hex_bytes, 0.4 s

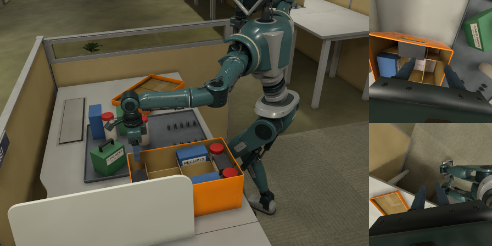R 291 630 1884, 0 100 1, 83 1 -56, 26. L -209 741 995, -1 100 0, -19 0 98, 73. Base. Camera 949, -2 53 85, 100 4 0

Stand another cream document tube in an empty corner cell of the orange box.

800800800800800800C3F800800800800800800561800800510
